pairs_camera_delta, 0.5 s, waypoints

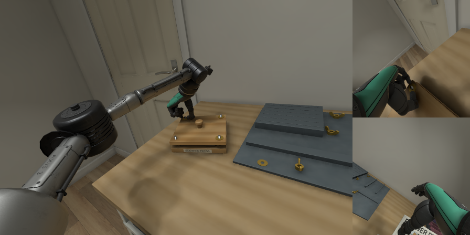R 448 -62 -95, 43 61 66, 46 -78 42, 96, tips 15 -12 123, 21 106 124, 4 106 125, -13 107 122, -28 104 102. L 35 9 650, 23 88 41, 73 13 -67, 12, tips 17 -28 107, 18 -65 108, 6 -44 68, -10 -41 60, -22 -40 54. Base. Head 39 11. Camera 331, -20 -89 -42

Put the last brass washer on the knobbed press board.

R: position x=+0 y=+0 z=-1 thumb thumb_x=+0 thumb_y=+0 thumb_z=+0 | L: position x=-1 y=-3 z=-1 rotation rx=+0.0 ry=-0.3 rz=+0.6 grip=+5 thumb thumb_x=+0 thumb_y=+3 thumb_z=+0 index index_x=-1 index_y=-4 index_z=+0 middle middle_x=+0 middle_y=+0 middle_z=+7 ring ring_x=+0 ring_y=+0 ring_z=+4 little little_x=+0 little_y=+0 little_z=+3 | base forward=+0 left=+0 turn_left=+0.0 | head pan=-0.1 tilt=+0.0
